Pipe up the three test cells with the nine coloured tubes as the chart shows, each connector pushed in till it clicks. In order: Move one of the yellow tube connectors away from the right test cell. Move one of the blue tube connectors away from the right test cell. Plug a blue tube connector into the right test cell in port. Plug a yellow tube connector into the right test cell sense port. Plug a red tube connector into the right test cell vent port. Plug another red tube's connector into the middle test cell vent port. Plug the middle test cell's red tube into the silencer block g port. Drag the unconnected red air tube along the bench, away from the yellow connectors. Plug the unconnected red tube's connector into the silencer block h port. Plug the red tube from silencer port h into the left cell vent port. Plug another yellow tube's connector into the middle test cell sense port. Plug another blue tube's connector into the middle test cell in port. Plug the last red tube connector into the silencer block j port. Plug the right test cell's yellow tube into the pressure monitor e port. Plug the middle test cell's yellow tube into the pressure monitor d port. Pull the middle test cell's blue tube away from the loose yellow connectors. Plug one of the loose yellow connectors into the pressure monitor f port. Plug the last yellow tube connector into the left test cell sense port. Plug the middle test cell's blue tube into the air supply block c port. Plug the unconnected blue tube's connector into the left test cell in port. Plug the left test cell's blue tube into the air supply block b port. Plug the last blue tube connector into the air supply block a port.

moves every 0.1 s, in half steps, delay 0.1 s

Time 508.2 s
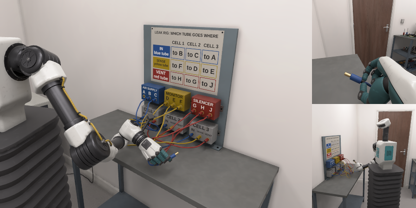C521 R514641457572570498529468410000t517536607i521555608m507545563r490543556l478541551e448601408

R409460557497476492500
R417456568500480498500
R426454577501484504500
R435450584501486508500
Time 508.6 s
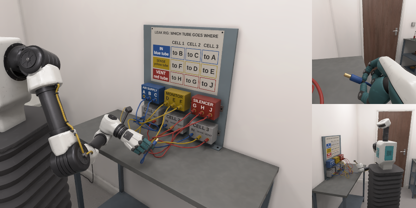C521 R497632470572569508541467415000t517536607i521554608m507545563r490543556l478541551e431611412

R441448587502486512500
R444448591502486516500
R450448590502486518500
R452448591505486520500
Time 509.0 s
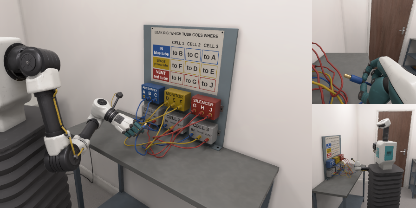C521 R485623488564576515552473419000t517536607i521554608m507545563r490543556l478541551e419619430

R454450593507486519500
R457454595509486519500t502506497i499495497r500501499
R461456596509486519500t501505498i498496498
R463458600511484519500i499496498
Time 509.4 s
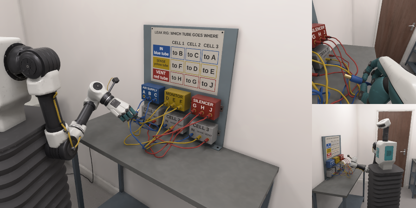C521 R476613508551582525563485423000t516536607i519555608m507545563r490543556l478541551e410620453

R468464601510484515500r499500500
R470468605512486512500
R478476606511488509500t502506497i501495497
R487484609509488505500t502505497
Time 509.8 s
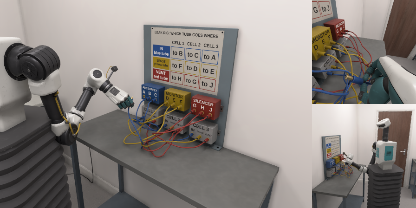C521 R470607533539584537571497430000t516536607i519555608m507545563r489543556l478541551e405615473

R497498609508488503500t502506497m500500501
R505508610510488501500
R514524599510490497500t502507497i501494497
R520536586507492495500t502508496i501493497m500500499
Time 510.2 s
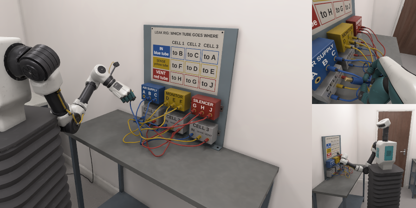C521 R471610552537583543576500435000t516536607i519555608m507545564r489543556l478541551e406609485

R523546565505494495500t502509495i501492496
R520550542504496497500t503510495
R513536518504498499500t503511494i502491495
Rt503510495i502492496
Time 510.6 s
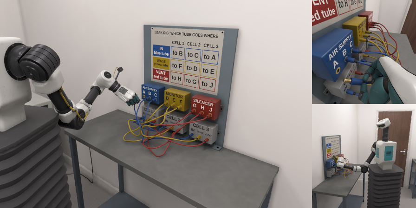C521 R476619562537581546578500437000t516536607i519554608m507545563r489543556l478541551e410608487

Rt502509495i501493496
Rt502506497i500495498
Rt502505497i500496498
Rm500500501
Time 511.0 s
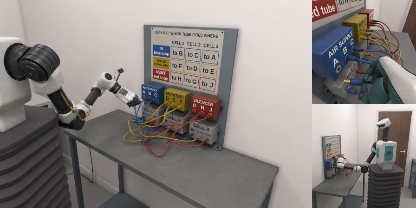C521 R476619562537581547578501437000t516536607i519554608m507545562r489543556l478541551e410608487

hold
R500498500
hold
hold
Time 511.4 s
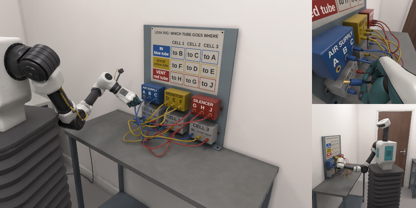C521 R476620562537580547578501437000t516536607i519554608m507545563r489543556l478541551e410608487

hold
R489488506500488500500
R480480513500476500500
R470474518500468500500
R467472521500464498500
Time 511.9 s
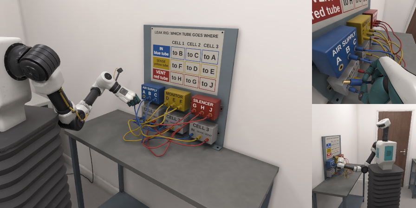C521 R474618564532581550584501446000t516536607i519555608m507545563r489543556l478541551e408609485

R467472521500464498500
R470474518500466500500
R474476516500470502500
R480480513500476500500
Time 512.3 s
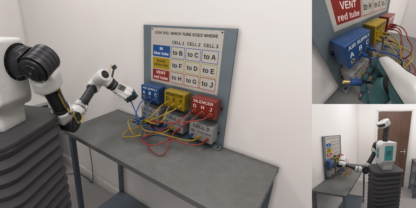C521 R467613569519581556595500468000t516536607i519555608m507545563r489543556l478541551e405610484

R487486508
Rt503507497i501495497
Rt502508496i501494497
R496496501502500500500i501493497
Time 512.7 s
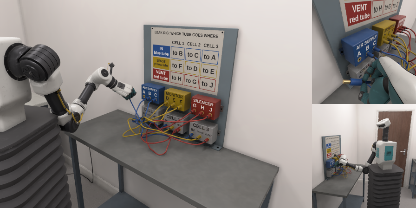C521 R465611570514581557597500476000t516536607i519555608m507545563r489543556l478541551e404610484

Rt502509495i501492496m500500499
R498496500500500500500t503510495i502491495
R498496500
hold
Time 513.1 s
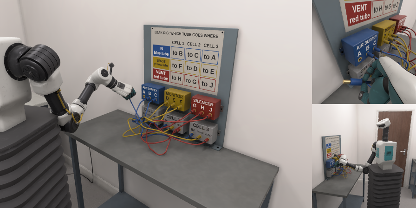C521 R465611570514581558597500476000t516537607i521555608m507545563r489543556l478541551e404610484

hold
R507504493500512500500i498491495
R516510486500524500500
R524514481500534500500
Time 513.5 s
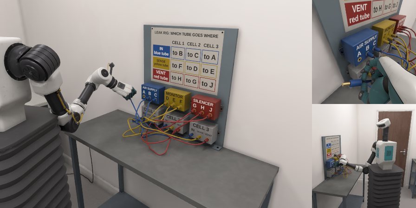C521 R466612569516581557596500472000t516537607i522554608m507545562r489543556l478541551e405610484

R527514478500538500500
R527516478500536500500
R525514478500534500500
R522512481500530500500i500492496
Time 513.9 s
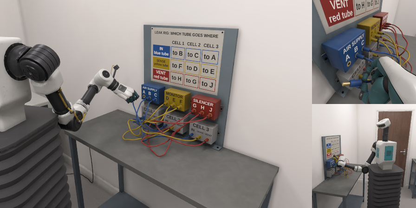C521 R472616565530581551586501449000t515537607i520554608m507545562r489543556l478541551e408609486

R518508485500524500500t503505497i500495497
R509504491500514500500i500496498
Rt503505498m500500501
hold
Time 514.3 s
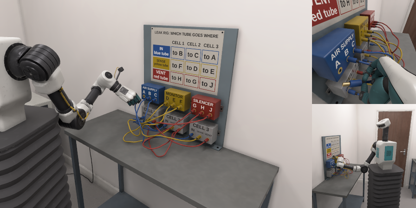C521 R476618563537581547578501437000t515536607i520554608m507545563r489543556l478541551e410608487

hold
hold
R500500502505514503500
R503502504509528507500
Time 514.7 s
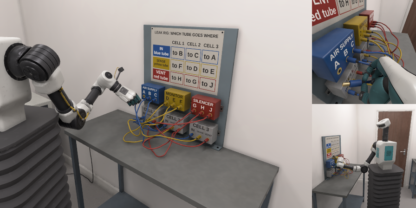C521 R476618563537581546577501437000t515536607i520554608m507545563r489543556l478541551e410607488

R505502505511536509500
R505502505511536509500
R505502505512538511500
R505502505512536511500
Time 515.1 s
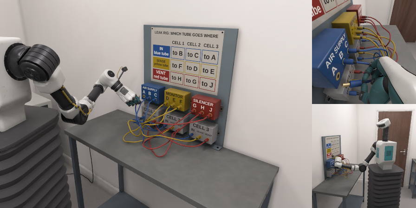C521 R478619564543579543559511420000t515537607i520555608m507545563r489543556l478541551e413602495

R505502503511532509500t503506497i500494497
R503500504509526507500t503507496
R500498502t504508496i501492496
R498496502502506502500t504509495m500500499
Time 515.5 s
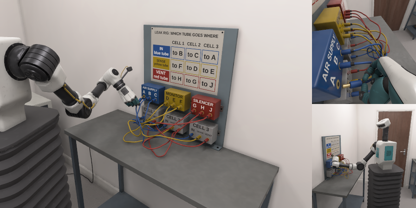C521 R479620564548579539540520411000t514537607i519555608m507545563r489543556l478541551e416598499

Rt504510495i502491495
hold
Ri501490495
hold
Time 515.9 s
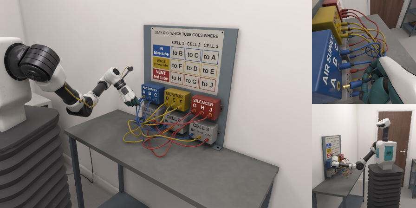C521 R479620564548579538539520410000t515537607i520555608m507545563r489543556l478541551e416598499

R500496500t504510494
R506494499
R508494501
R509494505
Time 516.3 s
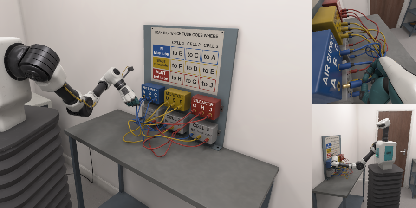C521 R480620564548579538539520410000t514537607i519554608m507545562r489543556l478541551e417598499

R505494507
R503494508
R501490508496498503500
R497484506489498510500
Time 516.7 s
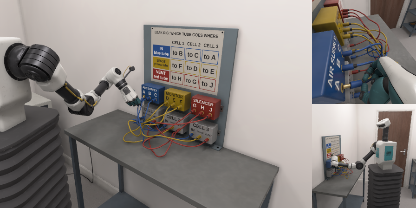C521 R482620565548579538539520410000t514537607i519555608m507545562r489543556l478541551e418596501

R493478505482498515500
R492476503476496519500
R494474503478492517500
R494476503485486510500
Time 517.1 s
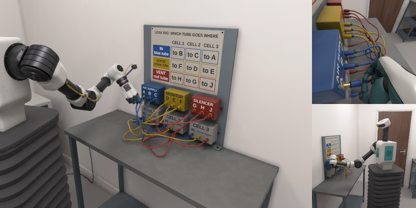C521 R480617565538588528539512409000t514537607i519555608m507545562r489543556l478541551e420590506

R497478505494480503500
R499482506498476500500
R499484506500480500500
hold
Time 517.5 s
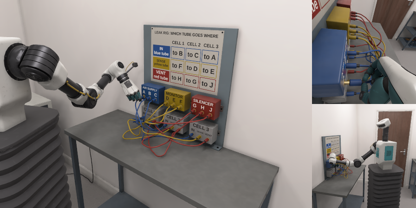C521 R480615566531591528550509414000t515537607i519555608m507545562r489543556l478541551e420591505

R499492504
hold
hold
R501494506505486495500
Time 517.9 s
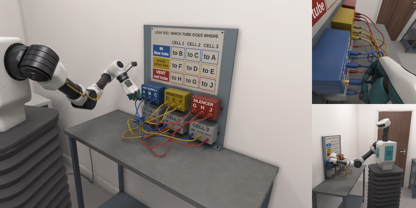C521 R479614566531591529552509415000t515537607i519555608m507545562r489543556l478541551e420591505

R503494508509474493500
R503494508511472492500
R503492508509474493500
R506492511507482495500
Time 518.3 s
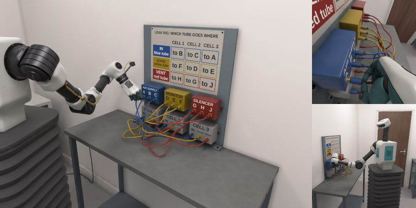C521 R480614567529587539566512425000t515537607i519555608m507545562r489543556l478541551e419597500

R506494515
R506494517
R507492519
R509494521
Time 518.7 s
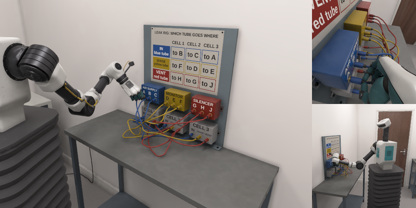C521 R481613568528587541568513428000t516538606i519556608m507545562r489543556l478541551e419597500

R507496519
hold
R506496515
hold
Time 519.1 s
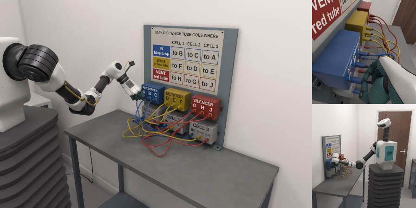C521 R481613569528587541568512427000t516538606i518556608m507545562r489543556l478541551e419596500

hold
R503498508t503508496i502490495m500500501r500500501
R500498502t502501499i501497497m500499505r500499502l500499501
R500498500t502494502i500506499m500498508r500499505l501498506
Rt501491501i499509499m499500506r500498505l501498505
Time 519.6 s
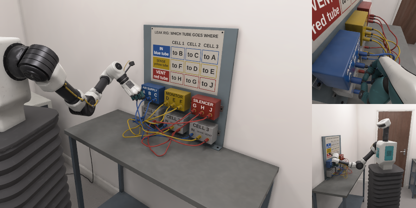C521 R481614569528586542568513428000t516537605i519559607m507543569r490542559l478540554e419597499

Rt502489502i499509501m499500506
Rt502489502m500500505r500500502l500500502
Rt501496500m500499503r500500502
Rt500501499m500500502l500500502
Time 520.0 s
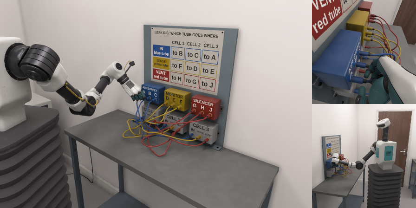C521 R481614569528586542568513428013t518526607i518565608m506543574r490541562l478539557e419597499

R497496496r500500502
R495482491t498490500i497515499r500500502l501500502
R492454483500498498500t496485509i496525508
R487438463501498496500t497486508i496526508
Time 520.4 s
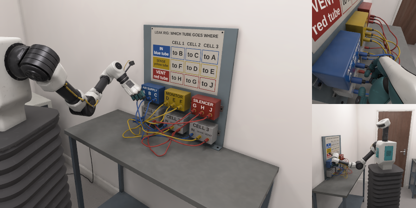C521 R481610568528586542569512428026t516520609i516578610m506543574r490541565l479539559e419597499

R484444440501496492500t499490506i499513506r500499501
R484462417501494490500t500494502i501498501
R487474405500492488500t500497501i501493500
R490482398500492488500
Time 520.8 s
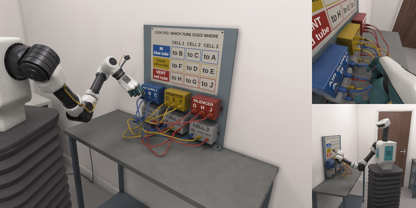C521 R478602553532584544572508431041t515509615i515587616m506543574r490540566l479539560e416605490

R490488398502492488500
R490488400502494488500
R489488405500494488500
R490488415499494490500
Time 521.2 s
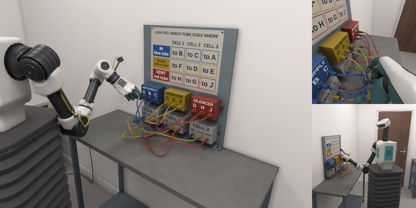C521 R477599533537580547576503435039t515510615i515585616m506543574r490540566l479539560e414614474

R490490429499494492500
R493492452499498494500
R495496478499500496500
R497498496
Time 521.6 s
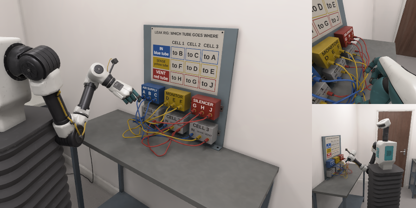C521 R476598522539579548578500437039t515510615i515585616m506543574r490540566l479539560e414618465

hold
hold
R498496500
hold
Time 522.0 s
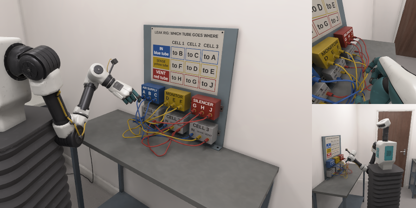C521 R476598522539579547578499437039t515510615i515585616m506543574r490540566l479539560e414618465

hold
hold
hold
hold
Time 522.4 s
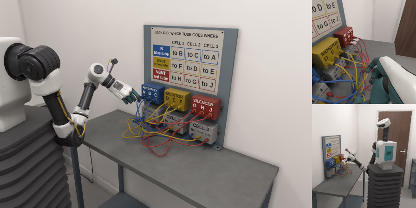C521 R476598522539579547578499437039t515510615i515585616m506543574r490540566l479539560e414617465

hold
hold
hold
hold
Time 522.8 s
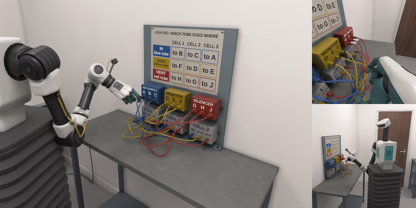C521 R476598522539579547578499437039t515510615i515585616m506543574r490540566l479539560e414617465

done
